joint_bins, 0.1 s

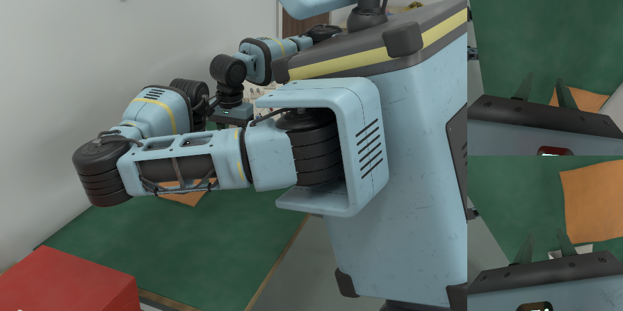R joints 105 24 -90 100 84 -89 -26, 466 -71 145, 1 -1 -100, 98 21 0, 44. L joints 98 32 -82 112 -100 95 0, 431 112 144, 1 0 -100, 98 21 1, 44. Torso joints 455. Base. Camera -286 829 721, 57 -68 -46, -78 -62 -4

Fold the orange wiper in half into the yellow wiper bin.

128 128 128 128 128 128 128 102 128 128 128 128 128 128 128 102 128 129 131 127
